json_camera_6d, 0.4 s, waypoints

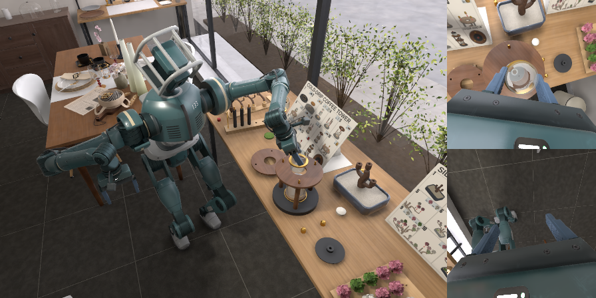R -381 173 1116, 7 75 65, -88 35 -32, 97. L 292 29 1136, 53 66 54, -8 67 -74, 57. Base. Camera 1053, -7 -75 -66
{"right": {"position": [-0.381, 0.173, 1.116], "rotation": [0.471, 0.553, -0.687, -0.879, 0.355, -0.317], "gripper": 0.097}, "left": {"position": [0.292, 0.029, 1.136], "rotation": [0.842, -0.347, -0.412, -0.084, 0.671, -0.737], "gripper": 0.057}, "base": [0.000, 0.000, 0.000]}

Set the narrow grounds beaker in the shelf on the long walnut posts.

{"right": {"position": [-0.381, 0.173, 1.116], "rotation": [0.471, 0.553, -0.687, -0.879, 0.355, -0.317], "gripper": 0.097}, "left": {"position": [0.303, 0.035, 1.156], "rotation": [0.842, -0.347, -0.412, -0.084, 0.671, -0.737], "gripper": 0.052}, "base": [0.000, 0.000, 0.000]}
